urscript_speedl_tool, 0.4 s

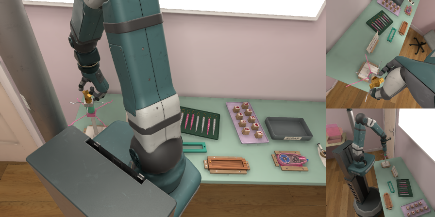R -234 589 624, -58 80 15, 77 60 -20, 28, tips 15 17 124, 16 76 126, 6 43 74. Base. Camera 872, 4 72 69, 100 -6 0

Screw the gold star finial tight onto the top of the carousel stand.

speedl(in_tool([0.012, -0.002, 0.001, 0.00, -1.09, -1.44]), a=5)
rq_move(180)
set_thumb([0.000, 0.000, 0.000])
set_index([0.000, 0.000, 0.000])
set_middle([0.000, 0.000, 0.000])
set_base([0.000, 0.000, 0.000])
